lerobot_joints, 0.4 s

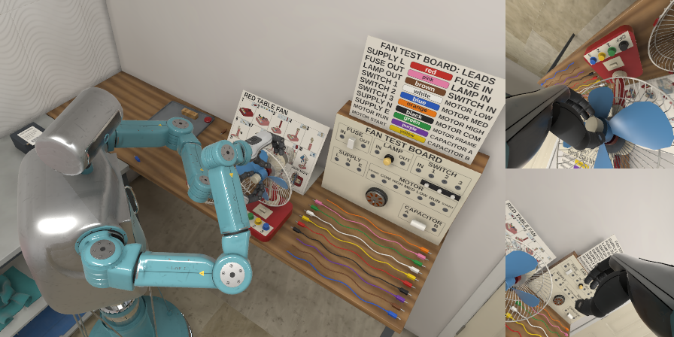R joints 88 27 -46 113 41 -90 32, 548 -87 470, 53 1 -85, 76 45 47, 34, tips 15 23 125, 21 71 125, 4 71 126. L joints 79 8 -88 104 11 -100 -43, 544 25 262, 86 50 1, -33 55 77, 38, tips 16 -20 124, 21 -73 125, 4 -73 125. Torso joints 348. Base. Camera 173 -850 1281, 27 65 -71, 93 -36 2
{"right_j1.pos": 87.6, "right_j2.pos": 27.0, "right_j3.pos": -46.3, "right_j4.pos": 112.9, "right_j5.pos": 41.0, "right_j6.pos": -89.8, "right_j7.pos": 31.8, "right_grip.pos": 35, "right_thumb_x.pos": 15.3, "right_thumb_y.pos": 22.6, "right_thumb_z.pos": 124.6, "right_index_x.pos": 21.4, "right_index_y.pos": 71.2, "right_index_z.pos": 125.2, "right_middle_x.pos": 3.6, "right_middle_y.pos": 71.3, "right_middle_z.pos": 125.7, "left_j1.pos": 78.9, "left_j2.pos": 8.0, "left_j3.pos": -88.0, "left_j4.pos": 103.9, "left_j5.pos": 11.0, "left_j6.pos": -100.3, "left_j7.pos": -42.8, "left_grip.pos": 39, "left_thumb_x.pos": 15.6, "left_thumb_y.pos": -20.2, "left_thumb_z.pos": 124.5, "left_index_x.pos": 20.8, "left_index_y.pos": -72.8, "left_index_z.pos": 124.9, "left_middle_x.pos": 3.9, "left_middle_y.pos": -73.1, "left_middle_z.pos": 125.3, "t1.pos": 347.8, "forward.pos": 0.0, "left.pos": 0.0, "turn_left.pos": 0.0}

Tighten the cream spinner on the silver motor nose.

{"right_j1.pos": 87.4, "right_j2.pos": 27.1, "right_j3.pos": -46.4, "right_j4.pos": 112.9, "right_j5.pos": 40.9, "right_j6.pos": -89.7, "right_j7.pos": 31.8, "right_grip.pos": 35, "right_thumb_x.pos": 15.4, "right_thumb_y.pos": 22.5, "right_thumb_z.pos": 124.7, "right_index_x.pos": 21.3, "right_index_y.pos": 71.2, "right_index_z.pos": 125.1, "right_middle_x.pos": 3.7, "right_middle_y.pos": 71.3, "right_middle_z.pos": 125.7, "left_j1.pos": 67.8, "left_j2.pos": 15.5, "left_j3.pos": -90.0, "left_j4.pos": 109.9, "left_j5.pos": -24.3, "left_j6.pos": -87.5, "left_j7.pos": -7.2, "left_grip.pos": 39, "left_thumb_x.pos": 15.3, "left_thumb_y.pos": -19.8, "left_thumb_z.pos": 124.1, "left_index_x.pos": 20.8, "left_index_y.pos": -72.8, "left_index_z.pos": 124.9, "left_middle_x.pos": 3.9, "left_middle_y.pos": -72.9, "left_middle_z.pos": 125.2, "t1.pos": 348.9, "forward.pos": 0.1, "left.pos": 0.1, "turn_left.pos": 0.0}
